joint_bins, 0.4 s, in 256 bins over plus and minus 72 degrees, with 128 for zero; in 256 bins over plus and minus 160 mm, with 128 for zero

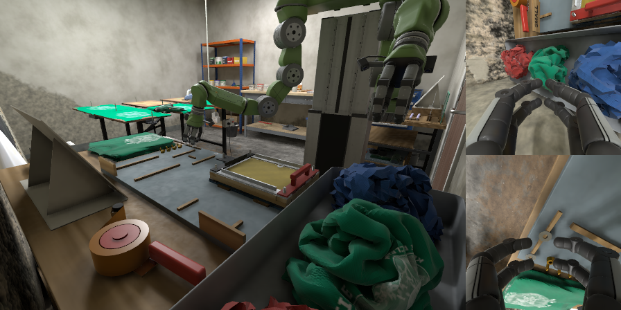R joints 42 -5 30 86 135 118 67, 402 -514 43, 13 -23 -96, 87 50 0, 30, tips 18 -23 131, 18 23 131, -18 22 131, -18 -23 130. L joints 15 -16 55 104 142 131 123, 533 273 281, 64 0 -77, -77 0 -64, 3, tips 18 10 147, 18 -9 147, -18 -9 147, -18 9 147. Torso joints 752. Base. Camera 1073 334 356, -71 -62 -33, -65 76 -1

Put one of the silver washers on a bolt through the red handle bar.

128 128 128 128 128 128 126 60 128 128 128 128 128 128 128 128 128 128 128 128 128 128 128 128 128 128 128 7 128 128 128 128 128 128 128 128 128 128 128 128 128 128 128 128
